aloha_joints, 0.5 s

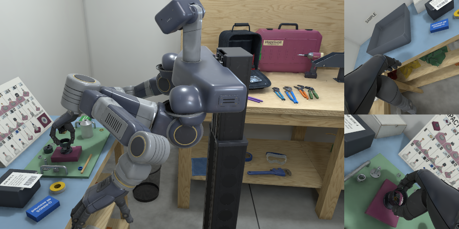R joints 41 65 -75 100 38 -84 49, 547 -151 90, 0 -1 -100, 100 0 0, 40, tips 15 18 125, 24 73 126, 6 73 125, -11 43 56, -22 42 51. L joints -1 110 84 125 -79 -104 -122, 296 407 183, 0 0 -100, -100 0 0, 96, tips 15 12 123, 21 -106 124, 4 -106 125, -13 -107 122, -28 -104 102. Torso joints 560. Base. Camera 180 924 699, -8 -90 -42, -100 9 1
[-0.013, 1.920, 1.463, 2.183, -1.378, -1.819, -2.132, 1.00, 0.015, 0.012, 0.123, 0.021, -0.106, 0.124, 0.004, -0.106, 0.125, -0.013, -0.107, 0.122, -0.028, -0.104, 0.102, 0.710, 1.134, -1.309, 1.746, 0.658, -1.466, 0.858, 0.41, 0.015, 0.018, 0.125, 0.024, 0.073, 0.126, 0.006, 0.073, 0.125, -0.011, 0.043, 0.056, -0.022, 0.042, 0.051, 0.560, 0.000, 0.000, 0.000]

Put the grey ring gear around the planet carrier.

[-0.012, 1.920, 1.463, 2.183, -1.378, -1.819, -2.132, 1.00, 0.015, 0.012, 0.123, 0.021, -0.106, 0.124, 0.004, -0.106, 0.125, -0.013, -0.107, 0.122, -0.028, -0.104, 0.102, 0.712, 1.116, -1.323, 1.740, 0.639, -1.451, 0.858, 0.26, 0.016, 0.029, 0.122, 0.023, 0.066, 0.125, 0.006, 0.068, 0.124, -0.011, 0.043, 0.056, -0.022, 0.042, 0.051, 0.560, 0.000, 0.000, 0.000]
